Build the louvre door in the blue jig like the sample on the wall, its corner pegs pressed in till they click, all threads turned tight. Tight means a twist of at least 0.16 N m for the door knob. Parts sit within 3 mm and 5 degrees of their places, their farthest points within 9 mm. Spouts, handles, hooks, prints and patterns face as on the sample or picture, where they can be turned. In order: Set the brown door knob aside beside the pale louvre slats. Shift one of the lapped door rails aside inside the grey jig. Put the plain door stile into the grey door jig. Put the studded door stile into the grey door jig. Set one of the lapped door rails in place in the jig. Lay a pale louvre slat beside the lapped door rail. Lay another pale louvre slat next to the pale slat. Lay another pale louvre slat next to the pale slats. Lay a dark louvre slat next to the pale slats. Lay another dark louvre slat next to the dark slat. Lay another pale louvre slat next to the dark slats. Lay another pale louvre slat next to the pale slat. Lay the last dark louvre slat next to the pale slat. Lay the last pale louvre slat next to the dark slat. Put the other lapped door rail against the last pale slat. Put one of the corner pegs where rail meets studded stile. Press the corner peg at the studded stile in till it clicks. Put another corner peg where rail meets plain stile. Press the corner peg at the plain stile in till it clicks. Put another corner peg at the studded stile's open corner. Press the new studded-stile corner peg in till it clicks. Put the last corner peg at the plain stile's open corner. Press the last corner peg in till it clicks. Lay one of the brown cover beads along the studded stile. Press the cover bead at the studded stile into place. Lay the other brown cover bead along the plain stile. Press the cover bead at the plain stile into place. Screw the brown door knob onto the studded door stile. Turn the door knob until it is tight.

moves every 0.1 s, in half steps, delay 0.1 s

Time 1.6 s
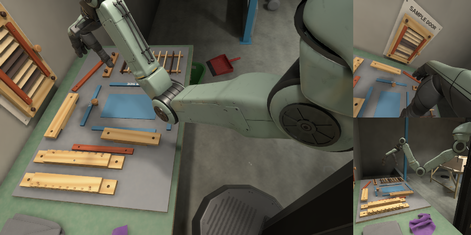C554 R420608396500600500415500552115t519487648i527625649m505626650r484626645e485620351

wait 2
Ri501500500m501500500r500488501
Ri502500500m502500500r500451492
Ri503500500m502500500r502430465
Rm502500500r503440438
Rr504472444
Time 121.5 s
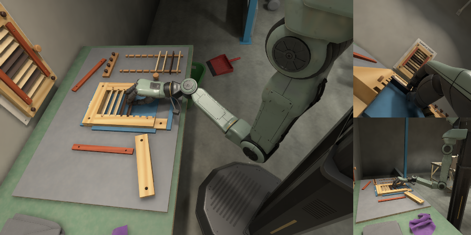C554 R433674401426567508433425502002t519544648i530566650m508564650r487551567e554665338

hold
R500500500
hold
Rt500507498i500497499m500496498
R500498500t500502499i500499499m500499499
Rt500499500i500501500m500501500
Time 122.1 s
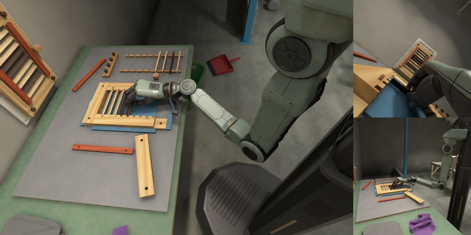C554 R433674401426567508433425502002t519544648i531566650m509564650r487551567e554665338

R500496500
R501496501i500501500m500501500
R503494500t500499500i500501500m500501500
R503490500t500497500i500503500m500503500
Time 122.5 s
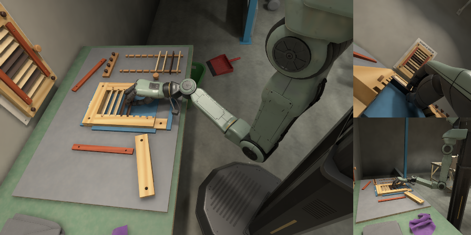C554 R433673401426567508433426502005t519542648i530567650m509566650r487551567e554665338

R509474498t500496500i500504500m500504500
R515456502t500497499
R525444528498500491500
R532446560495502480500t500501500i500501500m500503500r500498505
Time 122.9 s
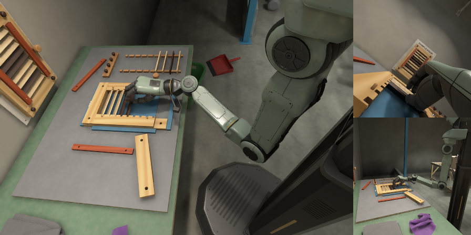C554 R436666402426567508433426502013t519538648i531571650m509570650r487551567e554665339

R533464588496502471500t500502501r500498506
R531484604496502466500r500500508
R528494609495502464500i500501500r500499507
R527498608495502464500r500499506
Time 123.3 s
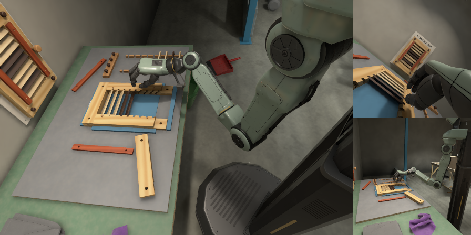C554 R444660422443582506418442505013t519539649i530571650m509572650r487550574e543662357

R527500608496502463500
R525498609496504463500r500500502
R525498609496504463500
R525502606498502464500
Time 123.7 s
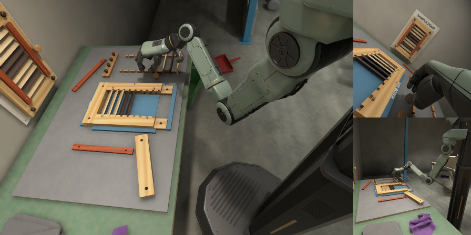C554 R450661445467594504406467509013t519540649i531572650m509572650r487548579e533653380

R523508600498502467500
R522516590497502470500
R516534566498502477500
R509548543501502486500
